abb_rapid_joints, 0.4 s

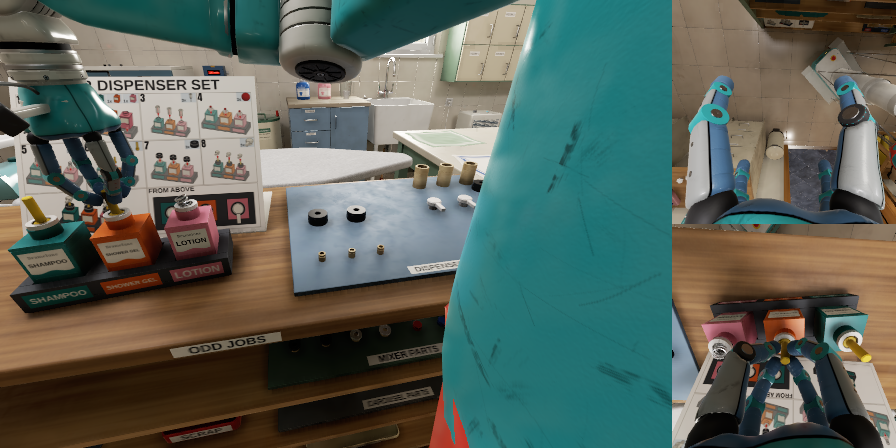R joints 67 34 -51 74 70 -99 46, 546 -189 142, 0 0 -100, 100 1 0, 14, tips 0 -14 123, 14 0 124, 0 13 123, -13 0 124. L joints 80 67 -51 104 -79 107 -34, 436 285 323, 0 0 -100, 0 -100 0, 126, tips 0 73 123, 73 0 123, 0 -73 123, -73 0 123. Torso joints 548. Base. Head -58 31. Camera 124 -76 286, 45 -73 -52, -85 -53 0
T_ROB_R: MoveAbsJ [67.1,34.3,-51.2,73.9,70.3,-99.1,45.8], vmax, fine, tool0;
T_ROB_R: g_MoveTo 13.9;
T_ROB_R: Set_thumb [0.0,-14.2,123.4];
T_ROB_R: Set_index [13.9,0.0,123.6];
T_ROB_R: Set_middle [0.0,13.2,123.3];
T_ROB_R: Set_ring [-12.8,0.0,124.0];
T_ROB_L: MoveAbsJ [79.6,66.8,-51.2,103.7,-78.7,107.3,-33.5], vmax, fine, tool0;
T_ROB_L: g_MoveTo 126.1;
T_ROB_L: Set_thumb [0.0,72.7,123.1];
T_ROB_L: Set_index [72.8,0.0,123.1];
T_ROB_L: Set_middle [0.0,-72.8,123.1];
T_ROB_L: Set_ring [-72.8,0.0,123.1];
Set_torso [548.3];
Set_base [0.0,0.0,0.0];
Set_head [-58.0,31.0];

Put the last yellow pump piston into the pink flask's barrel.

T_ROB_R: MoveAbsJ [66.2,46.3,-50.4,89.5,78.0,-102.1,51.0], vmax, fine, tool0;
T_ROB_R: g_MoveTo 24.8;
T_ROB_R: Set_thumb [0.0,-19.0,123.4];
T_ROB_R: Set_index [19.6,0.0,123.6];
T_ROB_R: Set_middle [0.0,19.2,123.4];
T_ROB_R: Set_ring [-19.1,0.0,123.9];
T_ROB_L: MoveAbsJ [79.6,66.8,-51.2,103.8,-78.7,107.4,-33.4], vmax, fine, tool0;
Set_base [-0.2,-0.2,0.0];
